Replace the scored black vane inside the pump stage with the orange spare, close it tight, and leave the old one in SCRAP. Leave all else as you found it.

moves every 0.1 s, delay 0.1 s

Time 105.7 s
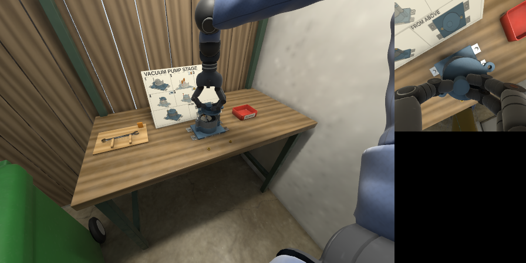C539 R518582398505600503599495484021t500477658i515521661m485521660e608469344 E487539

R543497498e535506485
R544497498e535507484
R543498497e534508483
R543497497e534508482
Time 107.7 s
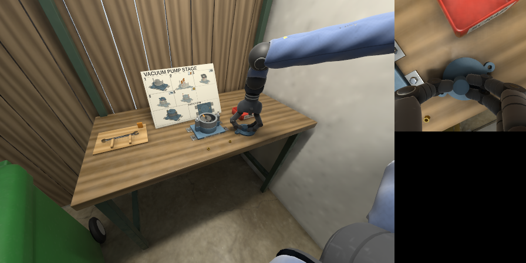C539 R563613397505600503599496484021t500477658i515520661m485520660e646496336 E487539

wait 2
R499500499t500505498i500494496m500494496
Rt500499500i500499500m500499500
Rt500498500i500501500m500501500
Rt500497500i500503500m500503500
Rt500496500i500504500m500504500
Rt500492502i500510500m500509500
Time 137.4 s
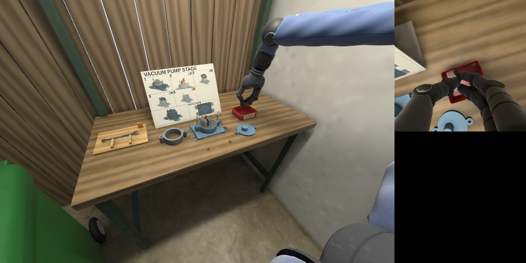C539 R571595438494597524600506502000t500489676i515509679m485504677e648499336 E487539

R503522499
R502518498
R500512498
R499508498
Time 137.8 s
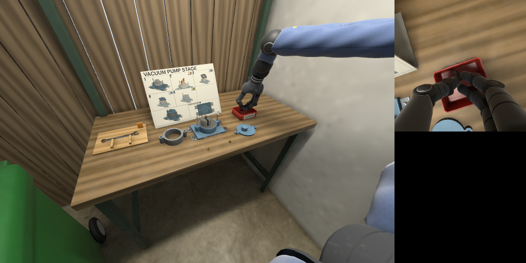C539 R572604438494597524600506502000t500489676i515509679m485504677e649505337 E487539

R499507499
R500506499
hold
R499499499
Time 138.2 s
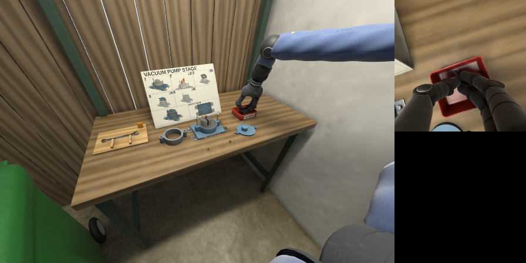C539 R572607438494597524600506502000t500489676i515509679m485504677e650506337 E487539

hold
hold
Ri500496498
Rt500501500i500499500
Rt500499500i500501500m500501500
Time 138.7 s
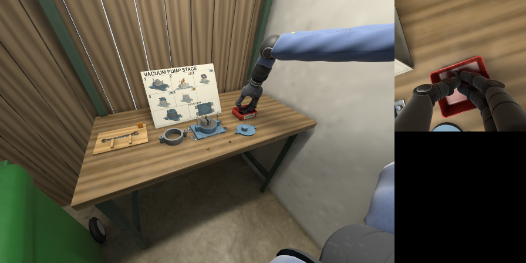C539 R572607438494597524600506502000t500489676i515509679m485504677e650506337 E487539

Rt500498500i500502500m500503500
Rt500496500i500503500m500504500
Rt500495500i500504500m500505500
Rt500494500i500506500m500508501
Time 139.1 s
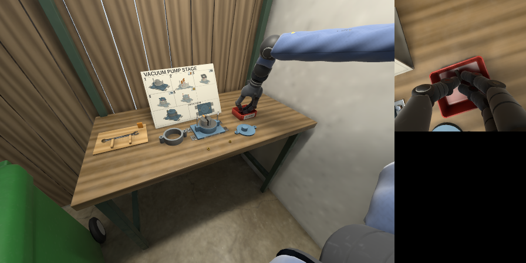C539 R572607438494597524600506502001t500486676i515511679m485507676e650506337 E487539

Rt500497500m500507501
Ri500503499m500506501
hold
hold
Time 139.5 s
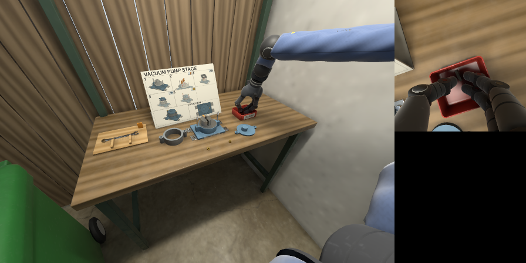C539 R572607438494597524600506502011t500482676i515516678m485515678e650506337 E487539

hold
R499486499
R499473498
R499460498
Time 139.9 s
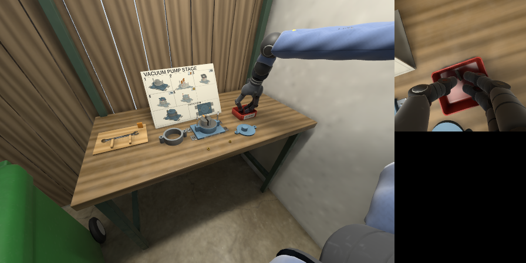C539 R571602438493597524600506502012t500482676i515517678m485516678e650505336 E487539

R496454497500501500500e495482495
R484456493500506500500e488477499
R470463488500511500500
R459478483500516499500
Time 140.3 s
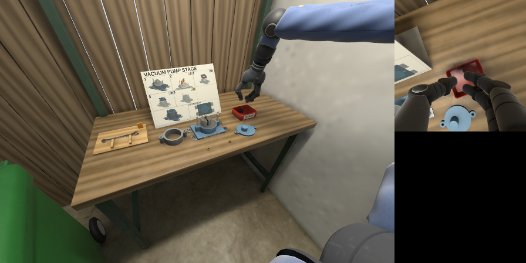C539 R565584435495597526600507493012t500482676i515517678m485516678e645495336 E487539

R452492480499519499500
R448498479499520500500e464482519
R448499478500520500500e457470514
R449498478500520500500e455471514
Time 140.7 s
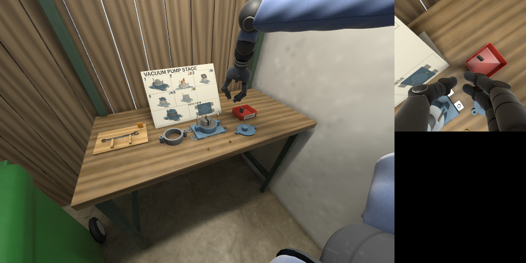C539 R543582426504597526593506464012t500482676i515517678m485516678e629484342 E487539

R449497478500520500500e454478516
R449499478499519501500e449475512
R449499479499519501500e447476511
R450498478500520500500e449486514
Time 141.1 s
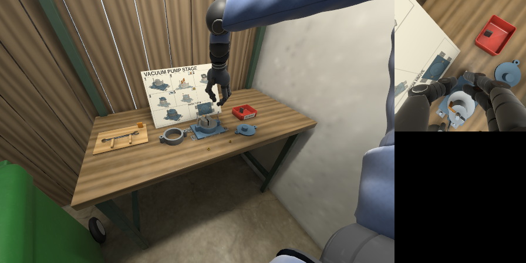C539 R521582417511596524578507438012t500482676i515517678m485516678e606472348 E487539

R450499478500520500500e450493516
R450499479499519501500e447488510
R451498480499519501500e443482503
R451498479500519500500e440482499
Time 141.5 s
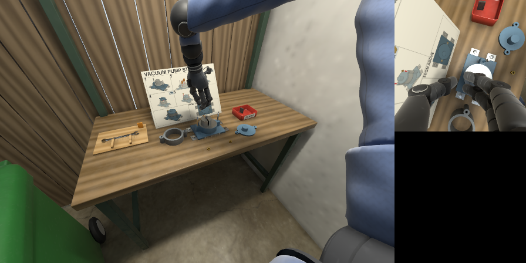C539 R500582408517597520555507417012t500482676i515517678m485516678e581466352 E487539

R450498479500519500500e440484497
R450498479500519500500e440487495
R450499479500520500500e441490494
R449499482500520500500e444499498
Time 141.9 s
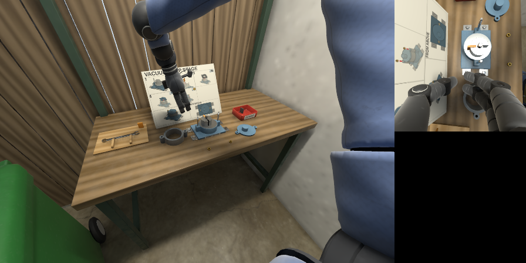C539 R478582399523596514527508404012t500482676i515517678m485516678e554458349 E487539

R448498485500520500500e445503498
R448499490499520500500e442503494
R447499495500519500500e442509496
R446499501500519500500e444518501
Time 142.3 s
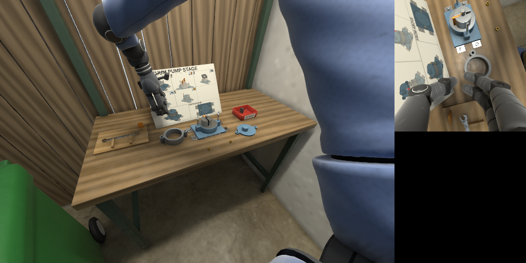C539 R455582395527596506497508400012t500482676i515517678m485516678e528460347 E487539

R447499506500518500500e444523501
R448499510500518500500e442526499
R448500511501518500500e440529496
R449504512501518500500e438535495
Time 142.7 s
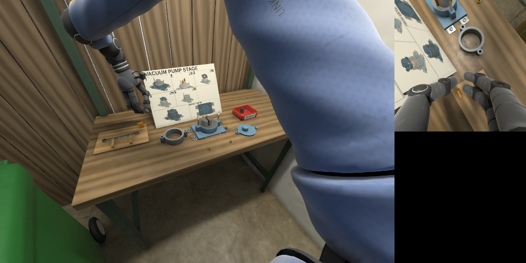C539 R432582399527596498469507405012t500482676i515517678m485516678e503470345 E487539

R452509511501517500500e438539493
R468522507501511500500e456529494
R486534503e479516497
R498532501e494511504
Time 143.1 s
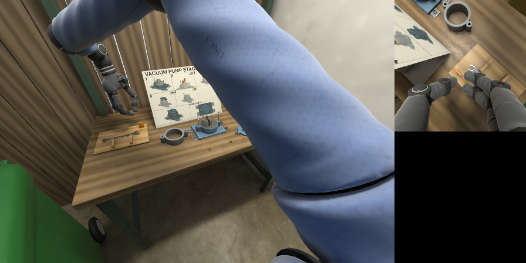C539 R417591402527596494453508412012t500482676i515517678m485516678e484482342 E487539

R502523499e501511510
R502512499e503507508
hold
hold
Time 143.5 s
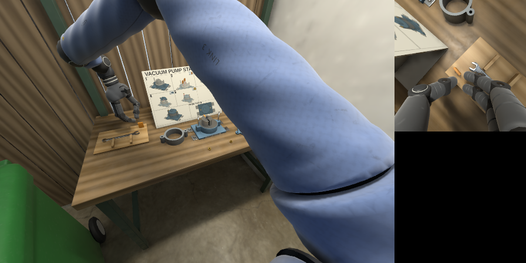C539 R417598402527596495453508412012t500482676i515517678m485516678e484484344 E487539

hold
hold
hold
R501499499
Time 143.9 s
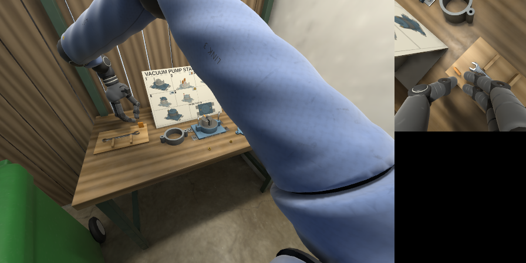C539 R417598402527596495453508412012t500482676i515517678m485516678e485484344 E487539

R502499499
hold
hold
hold
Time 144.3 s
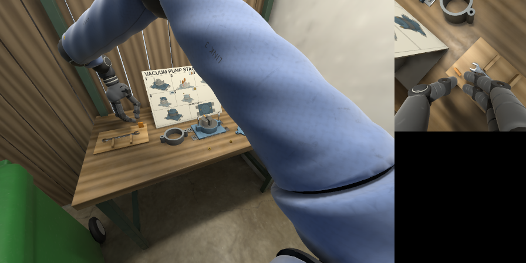C539 R417598402527596495453508412012t500482676i515517678m485516678e485483345 E487539

R504504500t500497500i500502500m500503500
R507509500
R506510500499499500500i500502500
R502508499
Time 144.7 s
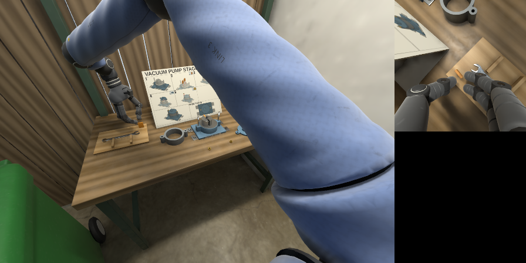C539 R419601403527596494454508412016t500480676i515518678m485518678e487484347 E487539

R500507498500500500500
R500506498
R501506499
R500505499
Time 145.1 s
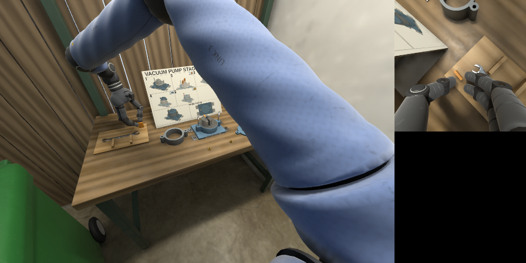C539 R420605403527596494454508412017t500479676i515519678m485519678e488486348 E487539

R500503499
hold
hold
hold
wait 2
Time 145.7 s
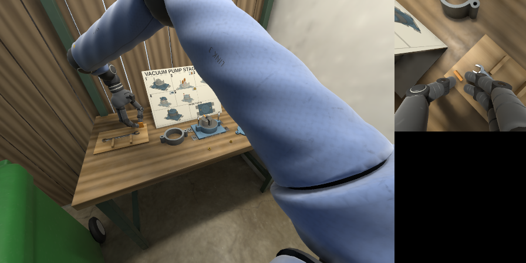C539 R420606403527596494454508412017t500479676i515519678m485519678e488487349 E487539

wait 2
Rt500505500i500495500m500496500
hold
R499499499m500496500
Rt500505500i500495500m500496500
Ri500495500m500496500
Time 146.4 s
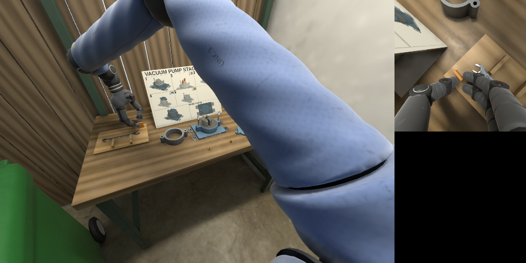C539 R419606403527596494454508412007t500485676i515514678m485514678e487487349 E487539

Rt500504500i500495500m500496500
Rt500505500i500495500m500496500
Rm500496500
Rt500501500i500499500m500499500
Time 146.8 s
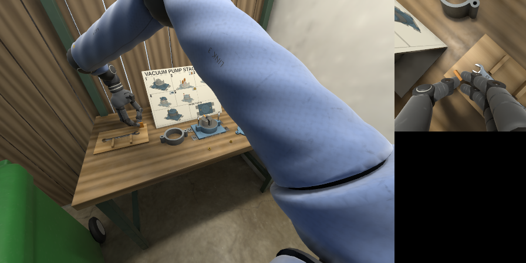C539 R419606403527596494454508412000t500489677i515510679m485510678e487487349 E487539

Rt500503498i500496498m500499499
Rt500506497i500493497m500497498
Rt500509495i500491496m500495497
hold
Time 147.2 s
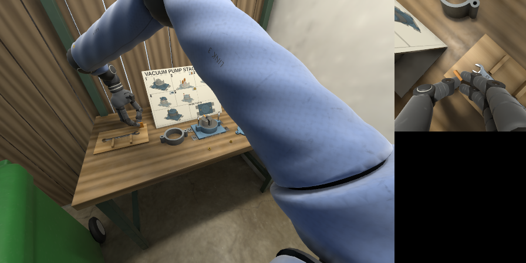C539 R419606403527596494454508412000t500490676i515509678m485507676e487487349 E487539

Rm500497499
Rt500507497i500491496
Rm500498500
hold
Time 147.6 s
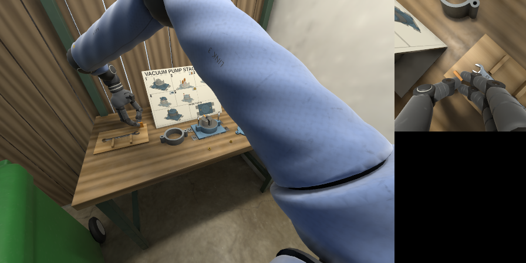C539 R419606403527596494454508412000t500491675i515509678m485505676e488487349 E487539

R500493498
R500484498
R500479499
R500479499
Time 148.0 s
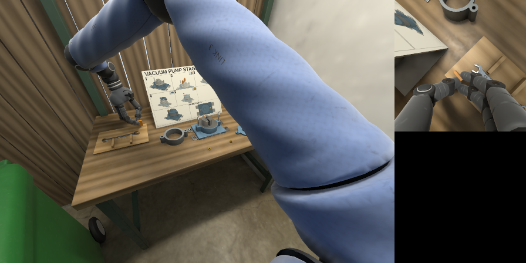C539 R419601403527596494454508412000t500491676i515509678m485505676e488484347 E487539

R500485499
hold
hold
hold
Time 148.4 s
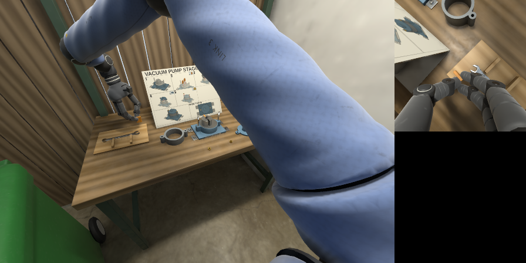C539 R419597403527596494454507412000t500491676i515509678m485505676e487483345 E487539

hold
R501487498
R501475498
R503464498
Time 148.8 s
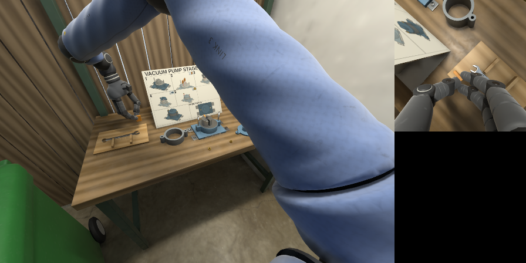C539 R419592402526596494454508412000t500491676i515509678m485505676e487480343 E487539

R509460497500499500500
R524468494500491500500
R540482490500483499500e539466496
R549492489500480500500e548466499
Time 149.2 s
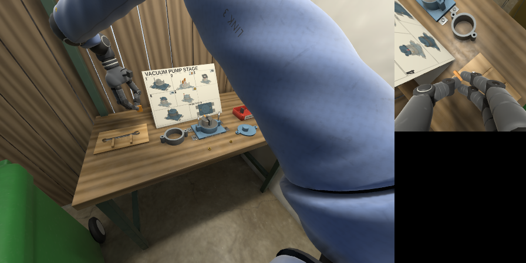C539 R430579401527596499466508406000t500491676i515509678m485505676e498467339 E487539

R550496488500480500500
R549498488500480500500
R549498489500480500500
R549498488499481500500
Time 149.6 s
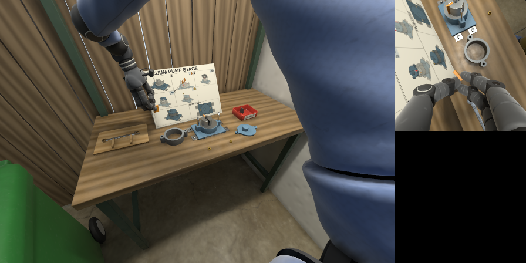C539 R452579396527596507497508400000t500491676i515509678m485505676e522454338 E487539

R549498488499481500500e556490505
R549498489500480500500e558493505
R550499489500480500500e554490497
R549498488500481499500
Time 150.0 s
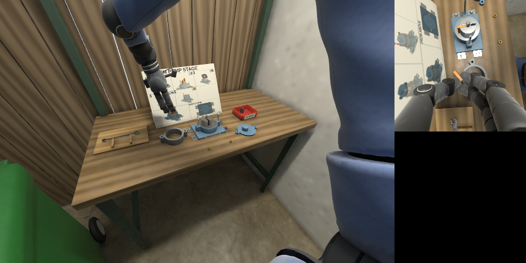C539 R474579392523596515527508404000t500491676i515509678m485505676e547448338 E487539

R548498488500481499500
R549499488500481500500
R549499489500481500500e556494486
R550498489500480499500e555495483
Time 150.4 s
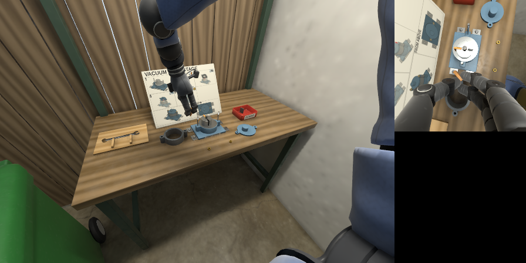C539 R497579387518596521555508417000t500491676i515509678m485505676e572444331 E487539

R547500489500481499500
R538513491500485500500e553518505
R526526494499490500500e545535525
R514530497499495499500e528539533
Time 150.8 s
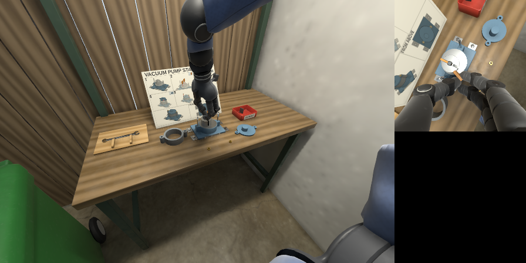C539 R513585384512596524573508432000t500491676i515509678m485505676e595451333 E487539

R503527499e514534531
R498518499e506525523
R498511498e505518516
R500507499t500507498i500490496e504513511
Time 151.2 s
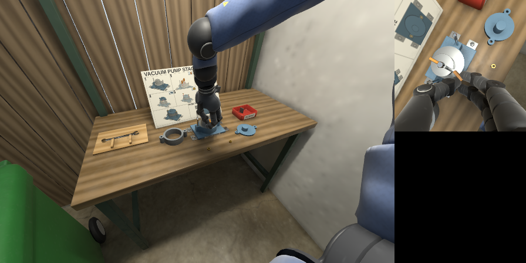C539 R514594384513596524574507433000t500491676i515509678m485505676e599462342 E487539

R499506500
R499503500
hold
hold
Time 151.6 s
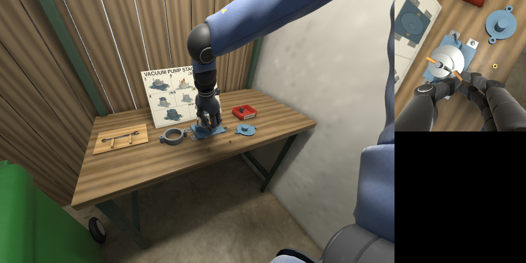C539 R514596384513596524574507433000t500491676i515509678m485505676e598464344 E487539

hold
hold
R499499499
R498499499
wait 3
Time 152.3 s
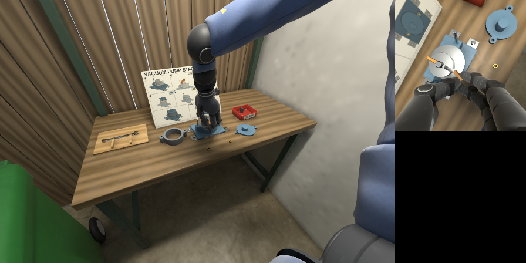C539 R514596384513596524574507433000t500491676i515509678m485505676e598464344 E487539

R499499500
R499500502
R498500502
R497499501501499500500
R497498500501497500500
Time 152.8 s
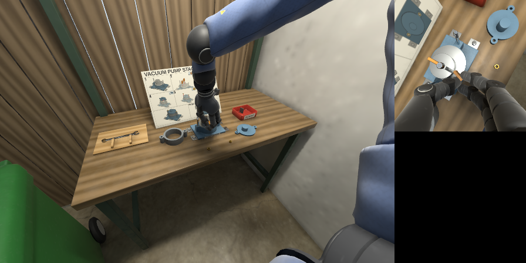C539 R513597385513596525574507433000t500491676i515509678m485505676e598464345 E487539

R499498498500494500500
R501498498500489500500
R502498499501485501500
R503499499501484501500e524514501
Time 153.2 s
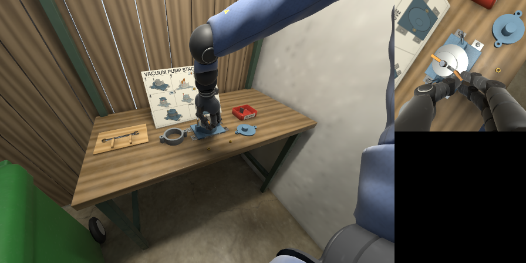C539 R514596385508596527584508446000t500491676i515509678m485505676e603465344 E487539

R503499500500485500500i500489495m500497499e526521506
R502499501500488500500
R501499501500492500500
R500498501
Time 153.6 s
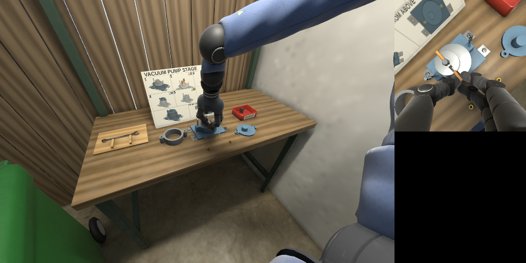C539 R515597386503596527592508462000t500491676i515509678m485504676e610471345 E487539

R499499501
R499499501
R499499501
R499499501
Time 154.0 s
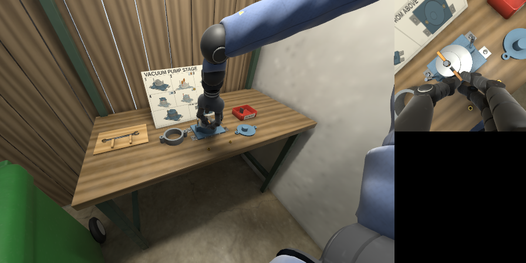C539 R515597387503596527592508463000t500491676i515509678m485504676e610471345 E487539

R498499501
hold
hold
hold
Rt500504499i500494498m500499500
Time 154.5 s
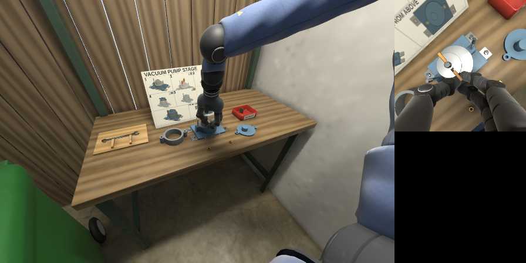C539 R515597387503596527592508463000t500491676i515509678m485504676e610471345 E487539

Rt500501500i500499500m500499500
Rt500499500i500502500m500502500
Rt500497500i500503500m500503500
Rt500496500i500504500m500504500
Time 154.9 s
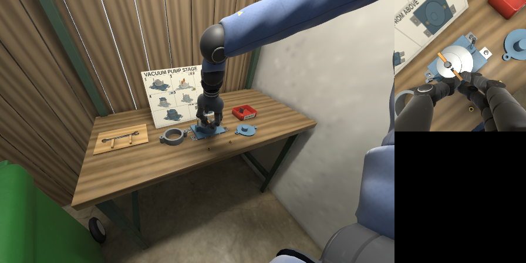C539 R515597387503596527592508463000t500489677i515511679m485506676e610471345 E487539

Rt500493500i500505500m500507501
Rt500493500i500504499m500507501
Rt500493500m500506501
Rt500494501i500501500m500504501
